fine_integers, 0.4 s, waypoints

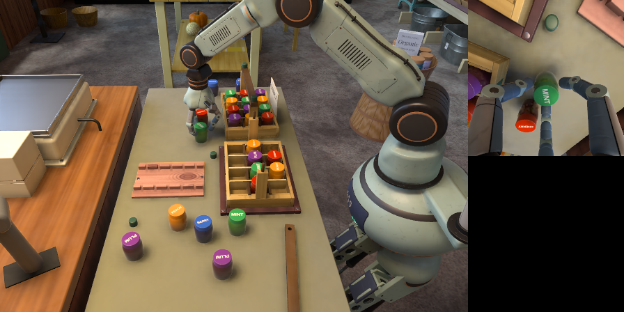R 500 -282 51, 0 0 -100, 100 -3 0, 49, tips 0 -33 146, 29 16 146, -29 17 146. Base. Camera 436 700 715, -4 -78 -63, -100 4 1
49966,-28215,5122,22521,21896,42,4950,0,-3259,14640,2858,1592,14625,-2851,1650,14624,0,0,0

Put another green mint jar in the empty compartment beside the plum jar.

49968,-28222,5125,22520,21894,42,2290,0,-2327,14640,2076,1190,14624,-2124,1277,14622,8,-11,0
